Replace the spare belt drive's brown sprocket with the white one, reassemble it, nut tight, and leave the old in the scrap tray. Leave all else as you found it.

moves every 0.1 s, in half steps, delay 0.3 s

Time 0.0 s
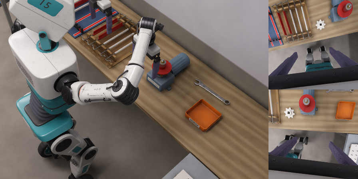C553 R519792501500600500561500421128e497744432 L466783564500600500561500421128e400730597

hold
B500500498
B501500493
B503500486
B505500479
B506500472
R500500498 B507500466
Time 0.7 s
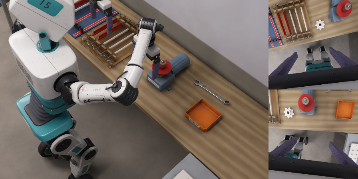C553 R520792500500600500560500420128e497744431 L467783563500600500560500420128e401730597

L500500498 B509500459
B510499453
B511499447
B512499442
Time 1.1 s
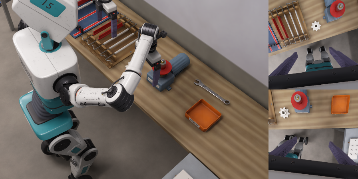C553 R521792490500600500553500415128e492744425 L474783558500600500552500415128e411730598

B513500438
B514499434
B515499429
R500500498 L500500498 B515499425
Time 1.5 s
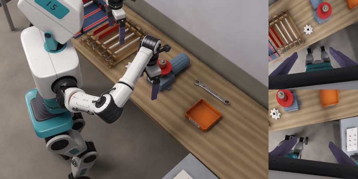C553 R521792472500600500537500407128e483744413 L487783546500600500537500407128e430730597

R499500498 B516499423
B517499421
B517499418
B517498417
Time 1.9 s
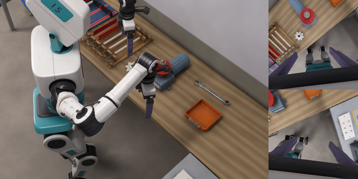C553 R517792448500600500516500401128e467744399 L500783528500600500516500401128e455730591

B517498417
B517499417
R500500500 B517499417
R500500500 L500500500 B517499419
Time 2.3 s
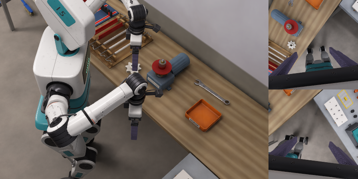C553 R506792423500600500491500400128e445744389 L509783505500600500491500400128e481730577

B517499421
B516499423
B515499426
B515499429
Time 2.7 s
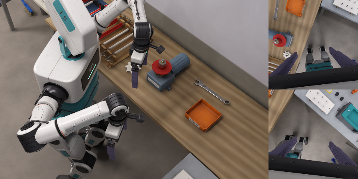C553 R489792402500600500466500406128e421744384 L513783480500600500466500406128e503730557

B514499433
B513499438
B512499443
B511499448
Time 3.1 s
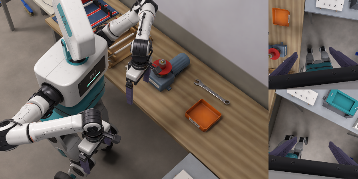C553 R469792387500600500446500416128e399744385 L510783458500600500446500416128e519730534

R502500500 B510500453
B508500459
L501500502 B507500466
B506500473
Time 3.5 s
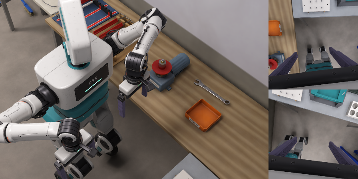C553 R453792379500600500432500426128e382744389 L505783442500600500432500426128e527730514

B504500479
R502500500 B503500486
B502500493
R502500500 B501500500
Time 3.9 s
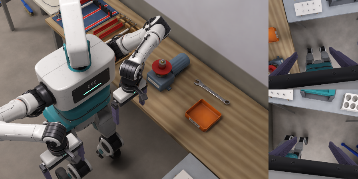C553 R443792375500600500426500433128e373744393 L501783433500600500425500433128e530730502

R502500500 L502500500 B500500507
B500500513
B501500520
B501500526
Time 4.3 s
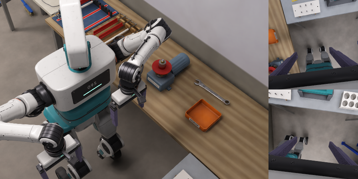C553 R442792375500600500425500434128e371744394 L501783432500600500424500434128e531730499

L502500500 B501500533
R502500500 B502500539
B502500544
B502500549
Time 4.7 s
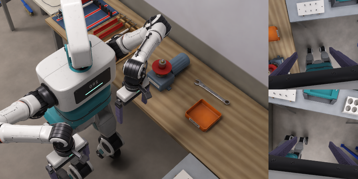C553 R450792375500600500429500429128e377744390 L505783436500600500429500430128e531730504

B502500555
L500500502 B503500560
B503500564
R502500500 L502500500 B503500568
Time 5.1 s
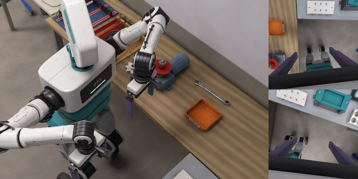C553 R468792378500600500440500420128e393744382 L514783446500600500440500420128e530730516

B503500572
B503500575
B504501578
B504501580
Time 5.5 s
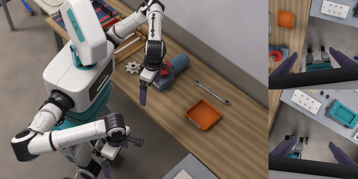C553 R493792386500600500457500410128e418744375 L524783462500600500457500410128e526730533

B504500582
B503500583
B503500583
B503500583
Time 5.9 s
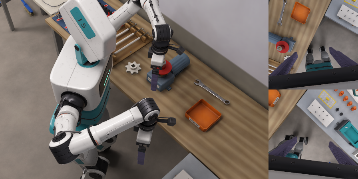C553 R520792402500600500480500402128e449744374 L532783483500600500480500402128e516730553

B504500583
B504501583
B504501581
R500500502 B503500579
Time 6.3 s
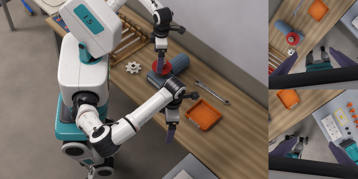C553 R543792425500600500506500400128e481744380 L534783507500600500506500400128e501730570

B503500576
B503500574
B503500570
R500500500 B503500567
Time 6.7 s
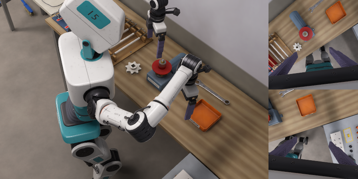C553 R559792453500600500530500405128e511744394 L530783530500600500530500405128e483730583

B503500562
B503500558
B502500553
R500500498 B502500547
